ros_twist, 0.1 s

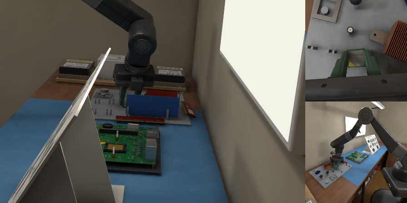R 664 -92 783, 14 44 -89, 95 -31 0, 31. Base. Camera -111 -1315 1171, 56 79 -26, 83 -56 7

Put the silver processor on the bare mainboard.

twist: {linear: {x: -0.002, y: -0.003, z: 0.075}, angular: {x: 0.00, y: 0.00, z: 0.00}}
gripper: {position: 0.017}
cmd_vel: {linear: {x: 0.000, y: 0.000}, angular: {z: 0.00}}
